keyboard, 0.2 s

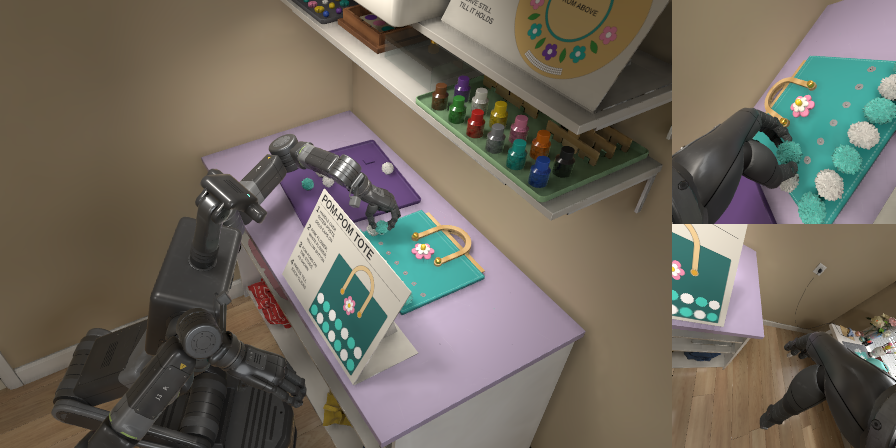R -156 1017 619, 0 100 0, 100 0 -6, 96, tips 15 -12 123, 21 106 124, 4 106 125, -13 107 122, -28 104 102. L 105 1169 1250, 0 100 0, -100 0 -6, 28, tips 15 -25 124, 24 -68 125, 5 -68 125, -10 -43 56, -22 -42 51. Base. Camera 2060, -2 68 73, 100 3 0

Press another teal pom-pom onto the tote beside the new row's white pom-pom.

L> s1 x15
